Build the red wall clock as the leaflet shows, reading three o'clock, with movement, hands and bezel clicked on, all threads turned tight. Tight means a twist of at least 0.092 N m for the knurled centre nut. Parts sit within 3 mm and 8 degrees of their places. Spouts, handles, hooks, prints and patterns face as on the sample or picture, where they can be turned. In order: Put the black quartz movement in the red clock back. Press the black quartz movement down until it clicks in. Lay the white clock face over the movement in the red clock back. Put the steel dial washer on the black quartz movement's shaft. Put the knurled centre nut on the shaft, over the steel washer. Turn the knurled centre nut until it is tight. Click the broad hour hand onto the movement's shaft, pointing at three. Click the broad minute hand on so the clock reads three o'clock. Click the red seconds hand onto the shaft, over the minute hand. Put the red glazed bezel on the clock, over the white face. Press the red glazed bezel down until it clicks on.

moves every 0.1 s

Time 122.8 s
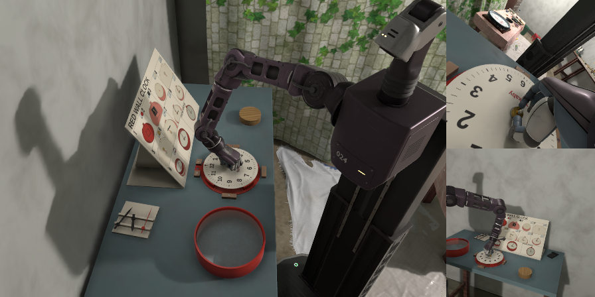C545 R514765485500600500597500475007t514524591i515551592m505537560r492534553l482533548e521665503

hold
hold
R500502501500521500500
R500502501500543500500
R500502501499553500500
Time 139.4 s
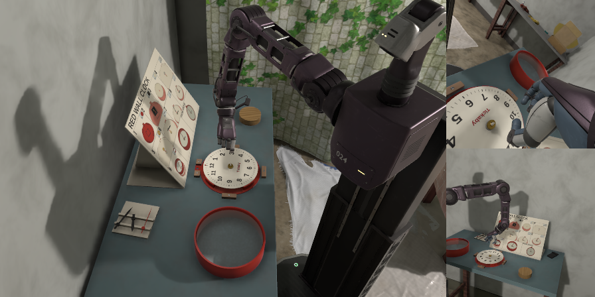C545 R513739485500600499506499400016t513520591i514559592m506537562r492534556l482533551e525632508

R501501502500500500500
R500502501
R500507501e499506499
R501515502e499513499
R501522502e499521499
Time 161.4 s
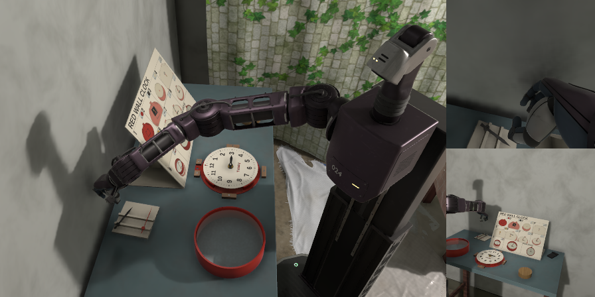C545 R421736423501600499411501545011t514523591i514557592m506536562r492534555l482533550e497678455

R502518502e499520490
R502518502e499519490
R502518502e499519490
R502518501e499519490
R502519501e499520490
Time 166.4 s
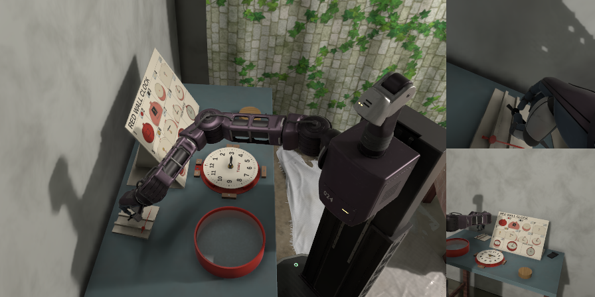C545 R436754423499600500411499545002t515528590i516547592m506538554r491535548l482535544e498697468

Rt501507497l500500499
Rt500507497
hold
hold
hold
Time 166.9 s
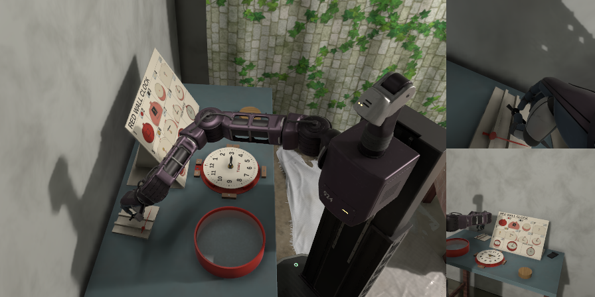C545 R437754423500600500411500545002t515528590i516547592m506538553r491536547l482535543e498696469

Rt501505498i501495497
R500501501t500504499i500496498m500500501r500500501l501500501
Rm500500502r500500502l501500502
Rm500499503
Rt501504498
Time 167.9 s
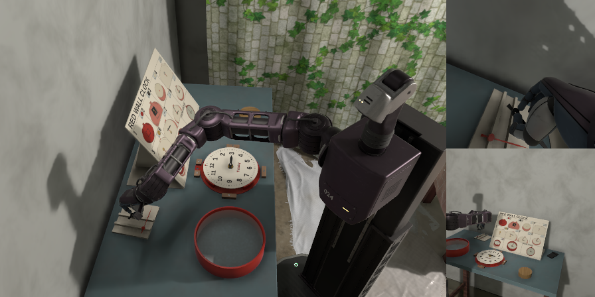C545 R436751423500600500411500545002t515528591i515547592m506537556r491536549l482535545e498693469

R501477502e498480493
R501473502e498477493
R501474502e498477493
R501476502e498478492
R501478502e498479492
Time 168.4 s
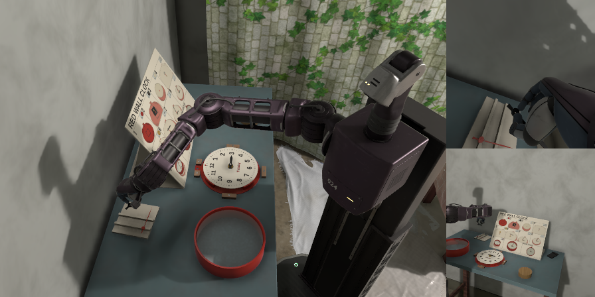C545 R436738423500600500411500545002t515528591i515547592m506537556r491536549l482535545e498681469

R501477501e498478492
R501479502e498479491
R501478502e498479491
R500478502e498479492
R500477502e498478491
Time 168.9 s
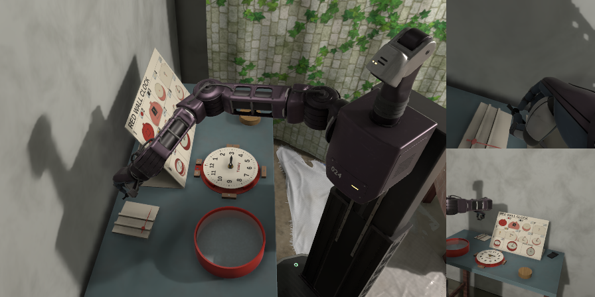C545 R436725423500600500411500545002t515528591i515547592m506537556r491536549l482535545e498669469

R501478501e498478491
R501479501e498479491
R501481502e498480491
R501486502e498483491
R501493502e498490492
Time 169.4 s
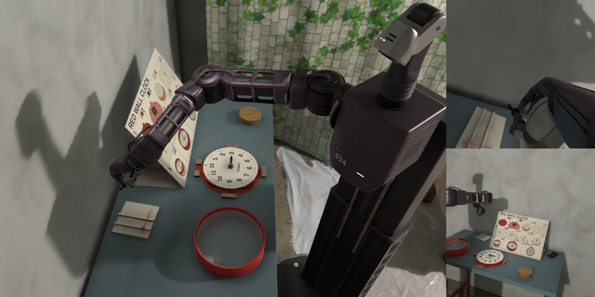C545 R436714423500600500411500545002t515528591i515547592m506537556r491536549l482535545e498657469

Re497497491
hold
R501500502500501500500
R501500502
hold
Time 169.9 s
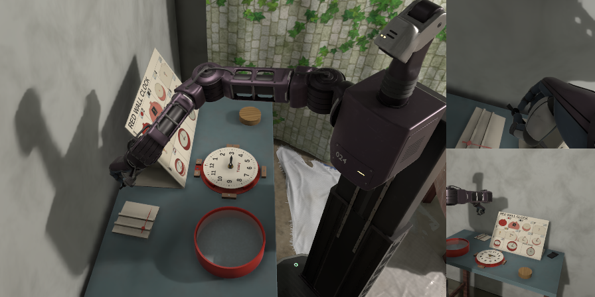C545 R436714422500600500411500546002t515528591i515547592m506537556r491536549l482535545e498656468

R504501504500498500500t500505498i501494497
R511503507499494500500m500501499r500500499l500500499e502498507
R521508513498489500500t500506497m500501498e507497521
R532512519497483500500t501506497r500500498e514498535
R541516525496478500500i501494496l500500499
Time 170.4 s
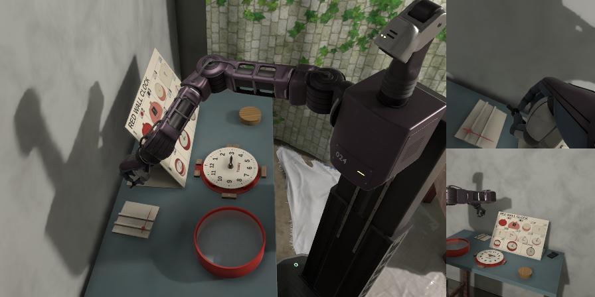C545 R445717427500600498405500531002t514528591i515547592m506538554r492536548l482535544e502655480

R547518529495474500500t501508497i501493496m500500499
R549520532495470499500t502509496i502492495
R549521533494468498500t502510495i502491494
R548523534494468497500t501511495i502490494
R547524534495467497500t501512494i501489493
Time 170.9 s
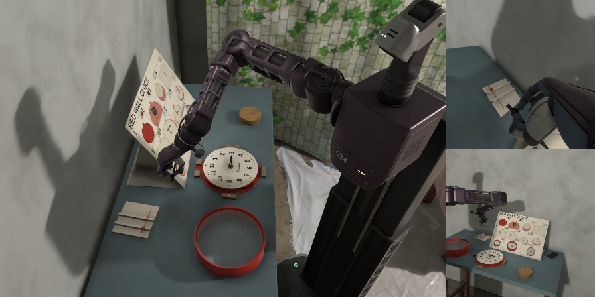C545 R470727443505599490403503478002t515528591i517547592m506538553r492536547l482535543e521651506

R540521530496471497500t501513493i501488492
R527514522497480497500
R517510516498486498500
R515510514498488498500
R515509513498488498500
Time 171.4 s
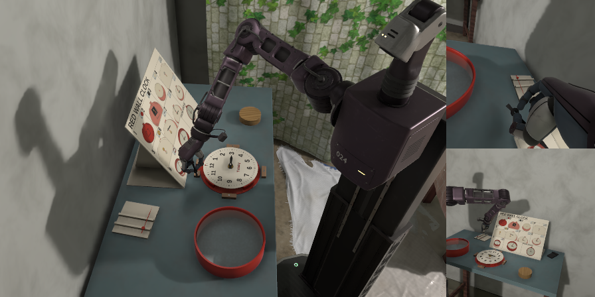C545 R484734454513598488418505444002t515528591i517547592m506538553r492536547l482535543e529646513

R515509514499488498500
R514508513499489499500
R510507512499491499500e499501499
R508506512500491499500e500503500
R508506511499491499500e501505502
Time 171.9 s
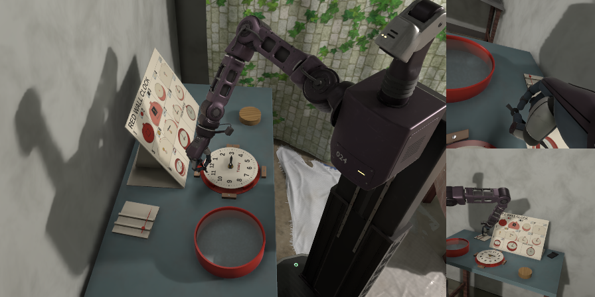C545 R491738459518598490429506429002t515528591i517547592m506538553r492536547l482535543e530644513

R509507511499492499500
R509507511499492499500
R509507511499491499500
R509507511499491499500
R510508511499492498500
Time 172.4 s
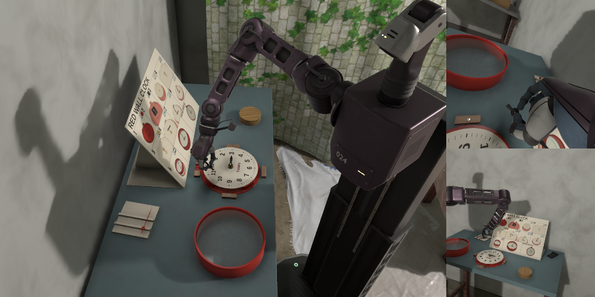C545 R495741463521597492441506419002t515528591i517547592m506538553r492536547l482535543e533647515

R517513519499484497500
R528521530499473495500
R532525535499466495500
R530525535499465495500
R524524531500470495500
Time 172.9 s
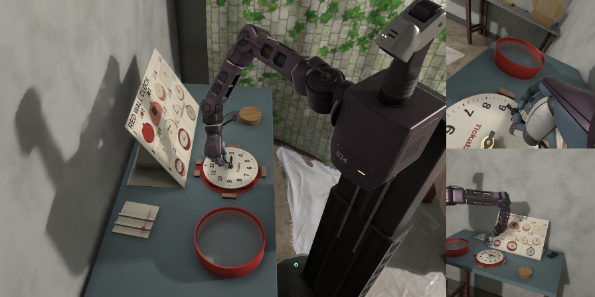C545 R507749476529596500479507403002t515528591i517547592m506538553r492536547l482535543e529651512

R517523524501477496500
R510519516501485497500
R505514509501492499500
R503508504
hold
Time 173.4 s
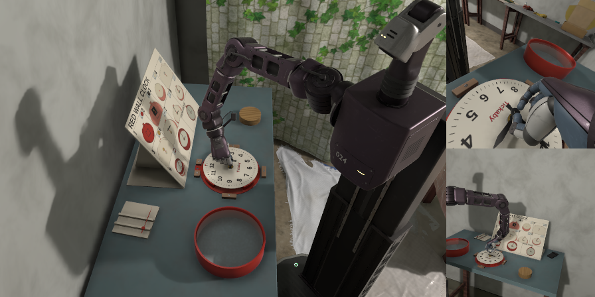C545 R514758485532594511509508401002t515528591i517547592m506538553r492536547l482535543e522656506

hold
hold
hold
Rt502513493
R500502502
hold
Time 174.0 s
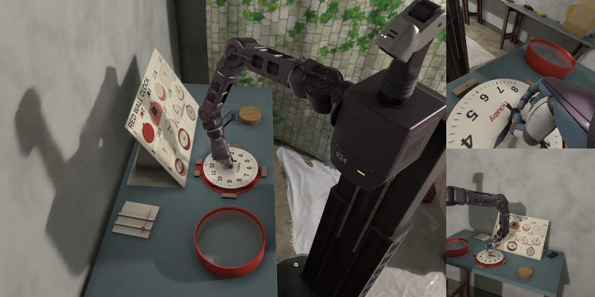C545 R514758485532594511509508401002t515528591i517547592m506538553r492536547l482535543e522656506

R500502502
hold
hold
R500502501498498502500
R500503500496496505500
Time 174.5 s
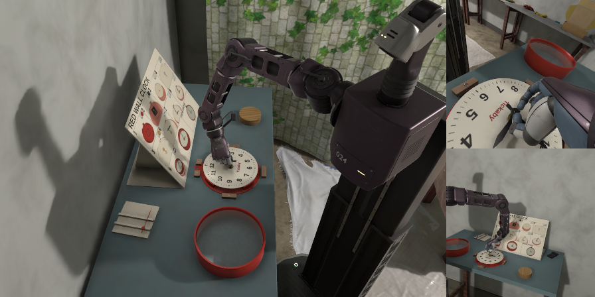C545 R514758485531595510510508401002t515528591i517547592m506538553r492536547l482535543e522656506

R501503501496496506500
R500502502497496506500
R499502501497496506500e502501501
R499503501496496505500e504503501
R500504502497497504500
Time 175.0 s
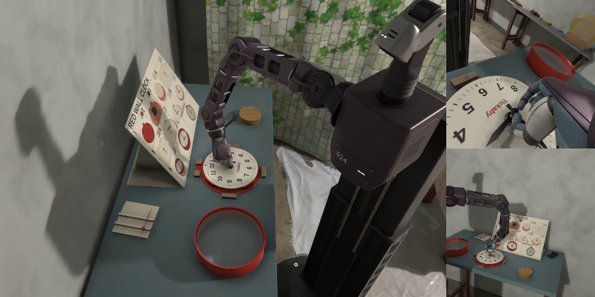C545 R513759484520598507518503402002t515528591i517547592m506538553r492536547l482535543e524656508

R501506502498498503500
R500507501498499502500
R500506501
hold
R501502502
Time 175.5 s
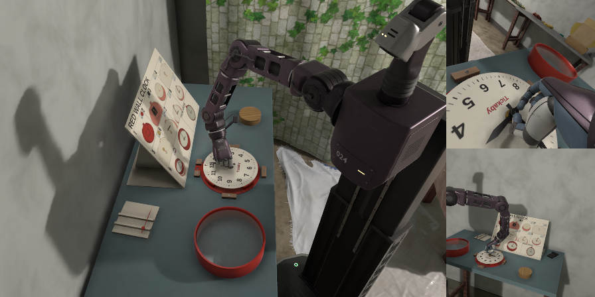C545 R513761484517598505520501402002t515528591i517547592m506538553r492536547l482535543e525659508

hold
hold
R500503501
R500505501
R500506501
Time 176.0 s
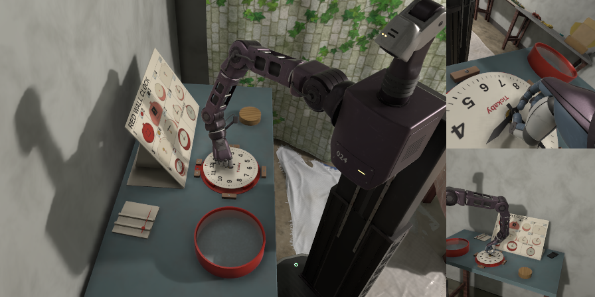C545 R513762484518598505520501402002t515528591i517547592m506538553r492536547l482535543e525659508

R501507502
hold
hold
R501505502t503513494i501489494
R501504502t502510496i501491496
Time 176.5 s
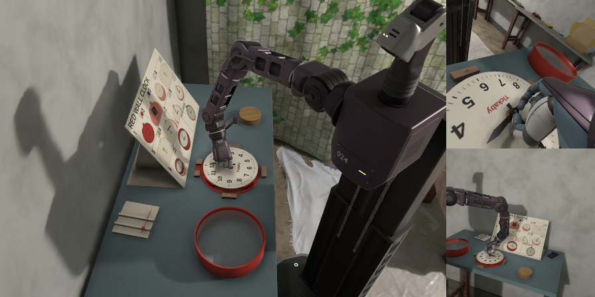C545 R513762484518598505519501402003t516527591i517546591m506538553r492536547l482535543e525660508

R501503502t501504499i500497499
R501500502t500499500i500501500
R501494501500501501500t499497500i498503500
R499488500500502501500t499499500i499501500
R498489499500503500500t499495500i499508500m500499502r500500501l500500501
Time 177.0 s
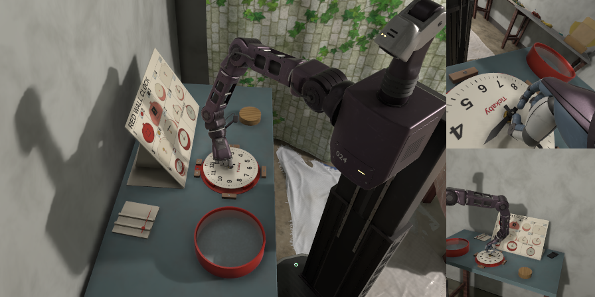C545 R512760484517598505519502402005t516526591i517548592m506538553r492536547l482535543e525657508

R497493498499504500500t499498500i498507500m500500505r500499504l500499503e502496504
R496495497499504500500m500499506r500499503e503499504
R496495497499504500500m499499506r500499505l501499504e503498504
R496494497500504501500m499500504r500499504l500500503
R497494496499504501500i499500500m500500503r500499504
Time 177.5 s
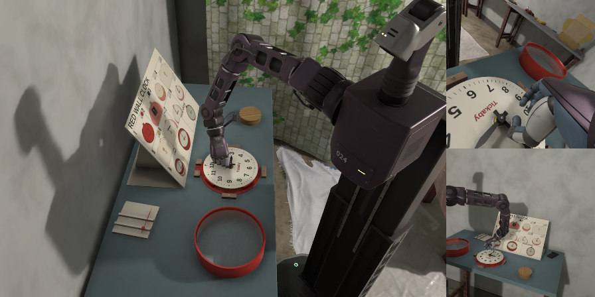C545 R510756482517598504512502401010t515523591i515555592m505536560r492534553l482533547e526654509

R497493495498503500500e521510514
R497494497499503500500m500500501l500500501e538523521
R488489500502509502500r500500501l501499502e543524521
R474484489502520503500e525515510
R462485471501529503500l501500501e505511500
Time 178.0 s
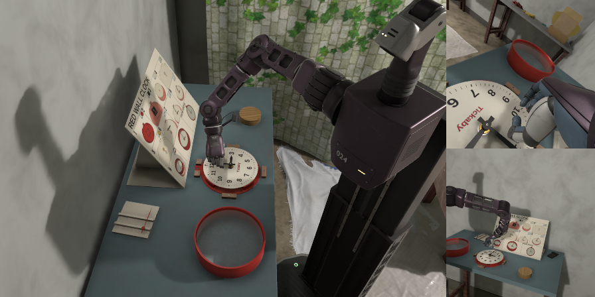C545 R505752477516599500496501400010t515523591i514555592m505536562r492534555l482533550e540662517

R455489462501534503500e493507495
R458493464500532503500e481499491
R470495474500524503500e474491489
R480498483500517502500l500499500
R484499486500515502500e474488487
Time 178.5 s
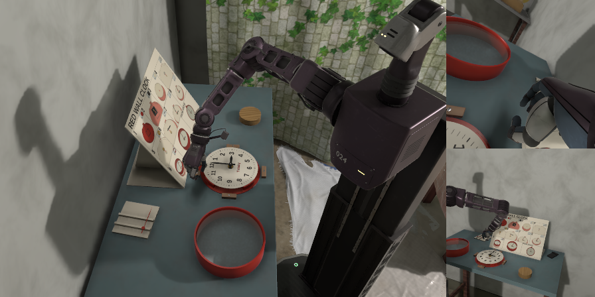C545 R486749460511599495449502414010t515523591i514555592m505536562r492534556l482533550e533662513

R484499487501514502500e473487485
R484498489501514501500e479493487
R484498489500514501500e489505491
R485500488500513501500
R484503488500513501500
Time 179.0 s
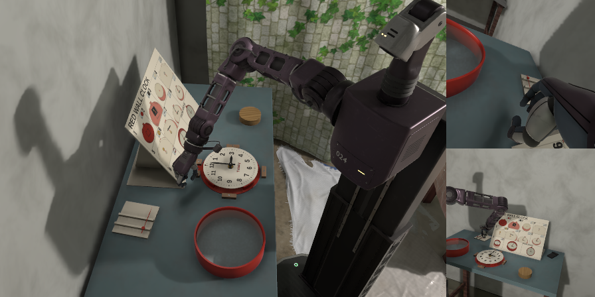C545 R478748452508599494431501428010t515523591i514555592m505536562r492534556l482532550e526661508

R483503489501514501500
R483503488501515501500
R475505479502522501500
R464509469502530502500
R457513462503535502500
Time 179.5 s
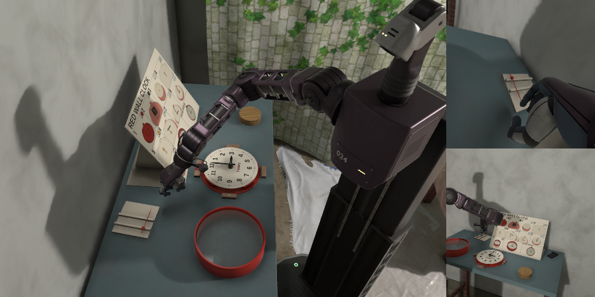C545 R464751440504600494409501459010t515523591i514555592m505536562r492534556l482532550e530686499

R456516460503535501500
R460517463503532501500
R466518468503528501500
R476515475503521501500
R485511484502513501500
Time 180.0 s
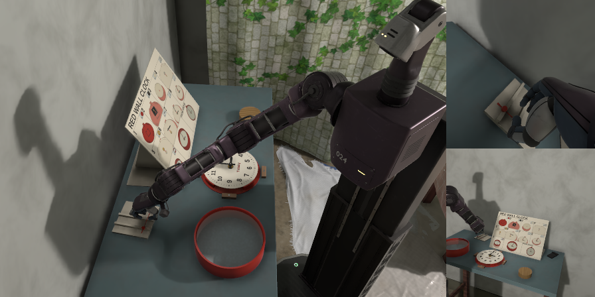C545 R445759421501600498401501513010t515523591i514555592m505536562r492534556l482532550e522704462

R493507493501507500500
hold
hold
hold
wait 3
R501500502
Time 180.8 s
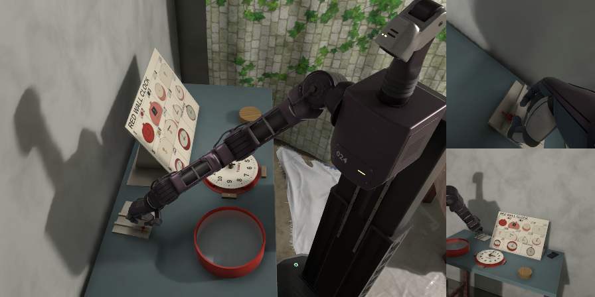C545 R443760419501600499402501519010t515523591i514555592m505536562r492534556l482532550e521704456

hold
hold
R501503502500500501500
R501508503
R502513503
R501514502
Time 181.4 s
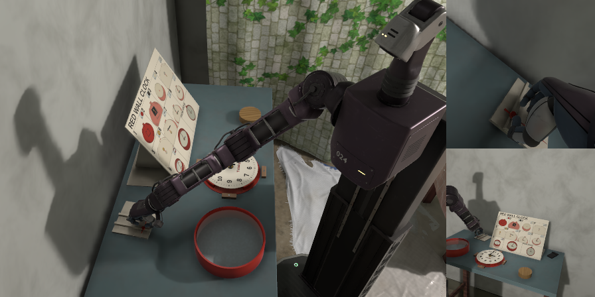C545 R443764419500600499402500519010t515523591i514555592m505536562r492534556l482532550e522704455

R501512502
R501508502
hold
hold
hold
Rt500505500i501495500
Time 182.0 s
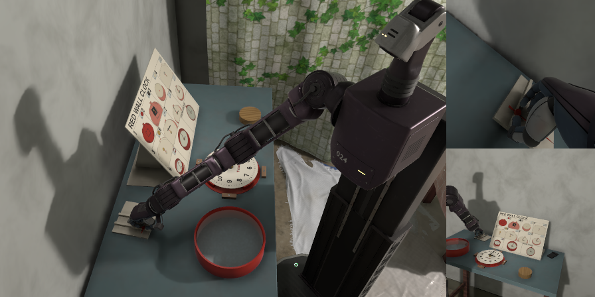C545 R443767419500600499402500519010t515523591i514555592m505536562r492534556l482532550e522705453

hold
Ri501494500
Ri501494500
Ri500494500
Rt499496500i500496500
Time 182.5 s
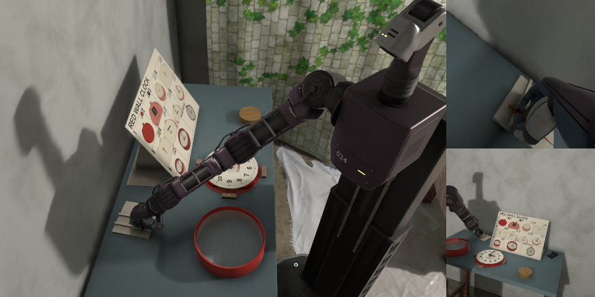C545 R443767419500600499402500519002t515527591i515547593m505536562r492534556l482532550e522705453

Rt500500498i500498498r500500499
Rt500503497i501497497m500500498r500500498l500500498
Rm500500497r500500497l501500498
Rt501504499i501496498
Rm500500497r500500498l501500498
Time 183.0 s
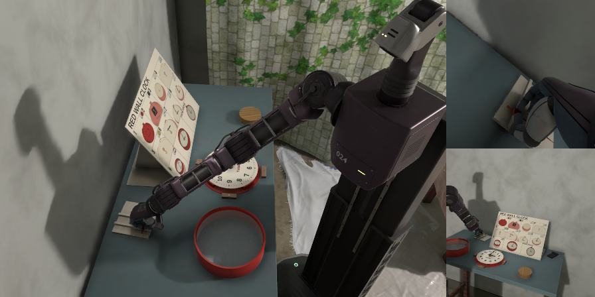C545 R443767419500600499402500519001t515527589i516546591m505536559r492533553l483532548e522705453

Rm500500497r500500498
Rt500504499r500500498l500500498
R501499501m500500497r500500498l500500498
R501497501
R503491503
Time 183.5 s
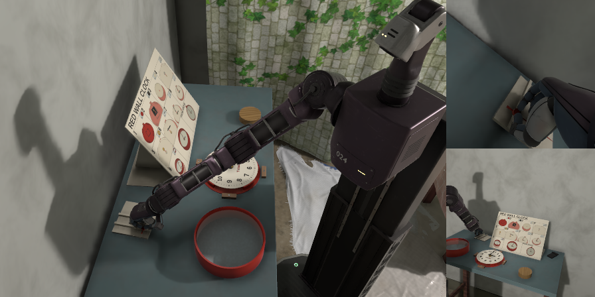C545 R443766419500600499402500519001t514527590i516546591m505537555r492533550l482533545e522705453

R506484505500498501500m500501499r500501499l500501499
R514480510500494500500
R525478517499489499500
R536481525499483499500e516495554
R546486531499478499500r500501499l500501499e520486565
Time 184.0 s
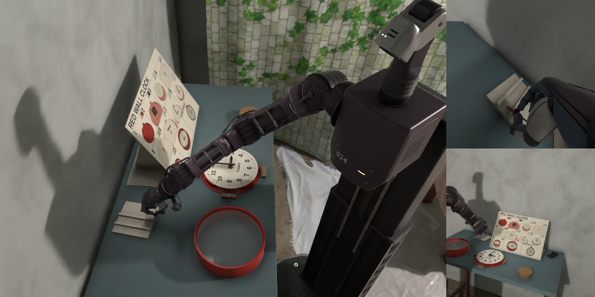C545 R455755427500600499400500499002t514527590i516546591m505537554r492534550l482534545e527704473

R551491535499474498500
R552493538499472497500
R550494540499471497500
R550495541499470497500
R543497537499473497500
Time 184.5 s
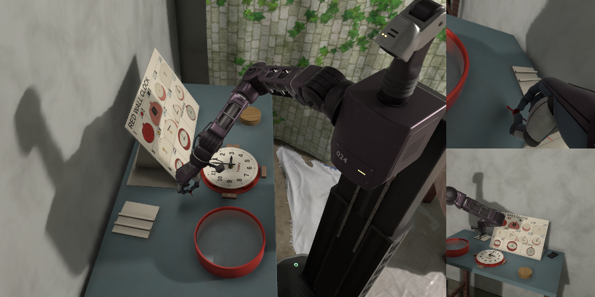C545 R481752447504600499414503449002t514527590i516546591m505537554r492535549l482534544e537681508

R533498530499478498500e488444518
R525499525500483498500
R524499523500484498500
R522500521500485498500e494475502
R518500518500488498500e503488504
